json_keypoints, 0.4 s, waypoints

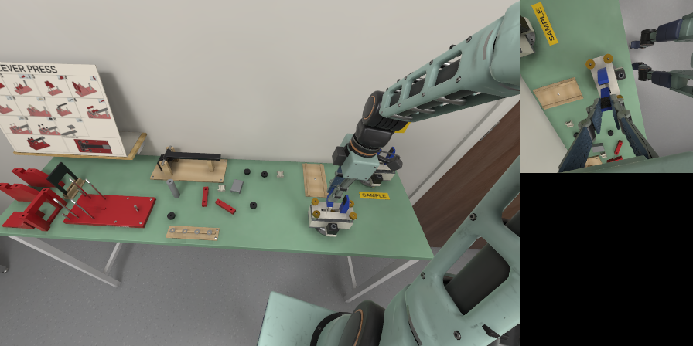R 404 56 183, -2 10 -99, -98 -20 0, 19. Base. Camera -7 157 712, 61 18 -77, 29 -96 0
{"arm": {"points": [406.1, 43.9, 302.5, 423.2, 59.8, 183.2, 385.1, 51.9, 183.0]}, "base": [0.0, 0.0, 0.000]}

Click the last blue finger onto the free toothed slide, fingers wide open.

{"arm": {"points": [403.2, 46.2, 299.6, 415.0, 60.2, 180.1, 385.6, 54.1, 180.2]}}
